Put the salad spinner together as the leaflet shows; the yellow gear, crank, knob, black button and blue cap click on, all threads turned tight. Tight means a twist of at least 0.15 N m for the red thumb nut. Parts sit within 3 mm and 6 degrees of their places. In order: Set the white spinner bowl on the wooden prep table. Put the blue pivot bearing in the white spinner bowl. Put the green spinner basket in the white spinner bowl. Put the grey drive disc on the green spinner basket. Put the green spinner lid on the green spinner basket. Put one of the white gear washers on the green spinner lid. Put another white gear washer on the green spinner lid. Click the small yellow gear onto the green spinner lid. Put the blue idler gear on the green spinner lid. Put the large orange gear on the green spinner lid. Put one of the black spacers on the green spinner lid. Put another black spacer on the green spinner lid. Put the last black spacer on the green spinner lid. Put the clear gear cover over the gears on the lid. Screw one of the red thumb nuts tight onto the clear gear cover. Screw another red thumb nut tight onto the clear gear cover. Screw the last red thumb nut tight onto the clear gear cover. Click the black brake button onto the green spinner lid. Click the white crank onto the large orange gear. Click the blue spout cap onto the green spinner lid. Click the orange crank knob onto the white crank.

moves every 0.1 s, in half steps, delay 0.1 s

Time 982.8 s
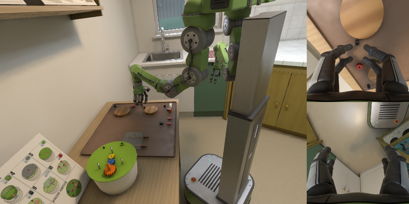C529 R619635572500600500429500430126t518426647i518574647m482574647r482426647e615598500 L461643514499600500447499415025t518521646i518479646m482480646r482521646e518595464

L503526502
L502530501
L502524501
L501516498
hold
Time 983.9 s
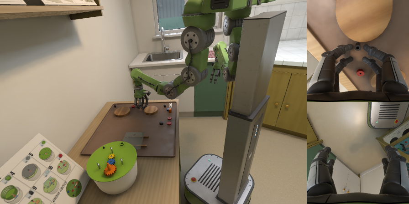C529 R619635572500600500429500430126t518426647i518574647m482574647r482426647e615598500 L461650514500600500446500416021t518519646i518482647m482481646r482519646e518597463

Lt500496500i500505500m500504500r500496500
Lt500496500i500505500r500496500
Lt500496500i500505500m500504500r500496500
Lt500501500i500500499m500504500r500496500
Li500500499r500496500
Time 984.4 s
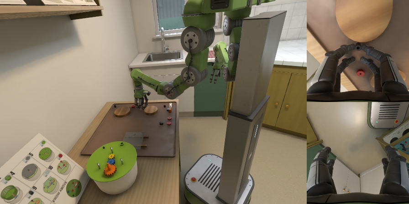C529 R619635572500600500429500430126t518426647i518574647m482574647r482426647e615598500 L461650514500600500446500416011t518514647i518487647m482487646r482513646e518597463

Lm500504500r500496500
Lm500504500r500496500
Lm500504500r500495500
Lm500504500r500495500
Lt500499500i500501500m500501500r500499500
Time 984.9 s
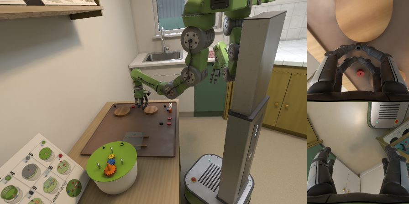C529 R619635572500600500429500430126t518426647i518574647m482574647r482426647e615598500 L461650514500600500446500416013t518516647i518486646m482492646r482508647e518597463

Lt500495498i500507498m500506497r500494497
Lt500491497i500512496m500511495r500489495
Lm500511495r500489495
Li500511496
Lr500490495
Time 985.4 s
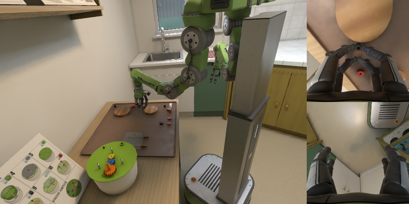C529 R619635572500600500429500430126t518426647i518574647m482574647r482426647e615598500 L461650514500600500446500416009t518514646i518488646m482494646r482505646e518597463

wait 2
L501488498
L499476494
L488464476
L474458457
L461454430
